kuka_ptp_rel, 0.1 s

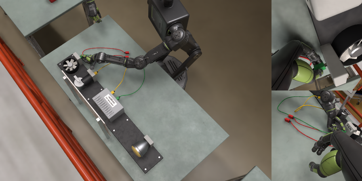R joints 39 58 -21 87 103 -97 -39, 423 -334 161, -28 15 -95, 45 89 1, 25, tips 15 27 124, 24 66 125, 6 67 125, -10 40 66, -21 39 60. L joints 57 -2 -64 46 64 -36 160, 662 -135 55, 59 -80 -6, 3 -5 100, 8, tips 14 -35 124, 23 -57 126, 8 -58 126, -10 -43 56, -22 -42 51. Torso joints 440. Base. Camera 668 1032 1787, -14 -38 -91, -91 41 -3

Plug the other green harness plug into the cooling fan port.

R: PTP_REL {A1 -0.12, A2 -0.05, A3 -0.03, A4 -0.07, A5 -0.07, A6 0.10, A7 -0.13}
L: PTP_REL {A1 0.36, A2 -0.27, A3 -0.55, A4 -1.27, A5 1.60, A6 0.55, A7 -1.26}
L: GRIP(0.0)
SET_torso({t1 1.2})
